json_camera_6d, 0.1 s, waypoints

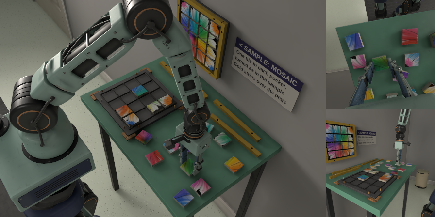R 90 186 1163, 0 66 75, -67 -56 49, 46. Base. Camera 1035, 0 -66 -75
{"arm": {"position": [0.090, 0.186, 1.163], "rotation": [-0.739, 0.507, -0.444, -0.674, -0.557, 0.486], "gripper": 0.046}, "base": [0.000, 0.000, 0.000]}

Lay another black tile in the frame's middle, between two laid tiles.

{"arm": {"position": [0.069, 0.134, 1.170], "rotation": [-0.586, 0.611, -0.532, -0.810, -0.442, 0.385], "gripper": 0.037}, "base": [0.000, 0.000, 0.000]}
